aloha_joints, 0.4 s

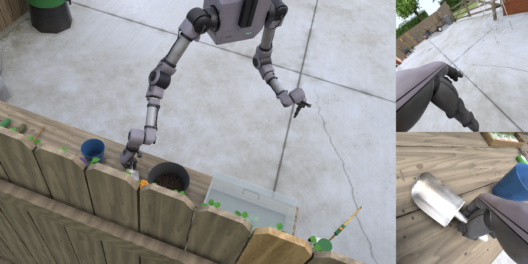R joints 6 38 49 28 -57 82, 331 -654 24, 14 38 -92, -16 -91 -40, 0, tips 17 47 121, 21 59 126, 5 46 121, -12 43 56, -28 40 51. L joints -4 3 91 -32 -101 121, 329 403 104, 9 6 -99, 52 -85 0, 96, tips 15 12 123, 26 -105 124, 5 -106 125, -16 -106 122, -40 -102 103. Torso joints 711. Base. Camera 1332 -940 1596, -54 35 -77, 41 90 12
[-0.076, 0.056, 1.589, -0.550, -1.766, 2.116, 1.00, 0.015, 0.012, 0.123, 0.026, -0.105, 0.124, 0.005, -0.106, 0.125, -0.016, -0.106, 0.122, -0.040, -0.102, 0.103, 0.102, 0.659, 0.851, 0.493, -1.001, 1.437, 0.00, 0.017, 0.047, 0.121, 0.021, 0.059, 0.126, 0.005, 0.046, 0.121, -0.012, 0.043, 0.056, -0.028, 0.040, 0.051, 0.711, 0.000, 0.000, 0.000]

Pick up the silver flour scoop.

[-0.076, 0.056, 1.589, -0.550, -1.766, 2.116, 1.00, 0.015, 0.012, 0.123, 0.026, -0.105, 0.124, 0.005, -0.106, 0.125, -0.016, -0.106, 0.122, -0.040, -0.102, 0.103, 0.101, 0.659, 0.852, 0.492, -1.001, 1.438, 0.11, 0.015, 0.034, 0.124, 0.023, 0.067, 0.125, 0.005, 0.059, 0.123, -0.012, 0.042, 0.060, -0.027, 0.038, 0.054, 0.711, 0.000, 0.000, 0.000]
